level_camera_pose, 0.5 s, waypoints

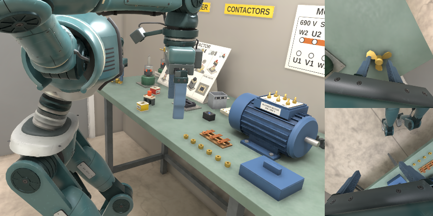R 38 199 557, 0 100 0, -6 0 100, 110. L -240 436 1588, 1 100 0, -94 1 34, 44. Base. Camera 1264, 2 36 93, 100 -5 0
R510550389500600500494500600110 L440609647501600500406501534044 B500500500

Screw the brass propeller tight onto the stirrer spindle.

L440609647501600500406501534012
